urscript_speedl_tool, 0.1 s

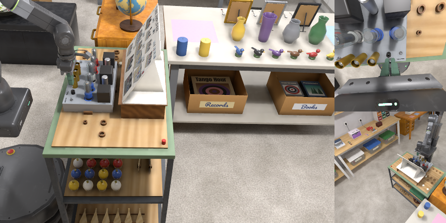R -359 928 1164, 0 100 -1, 5 -1 -100, 5. Base. Camera 1068, 5 68 73, 100 -7 0

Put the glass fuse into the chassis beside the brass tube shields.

speedl(in_tool([-0.004, -0.005, 0.046, 0.00, 0.00, 0.00]), a=5)
rq_move(255)
set_base([0.000, 0.000, 0.00])
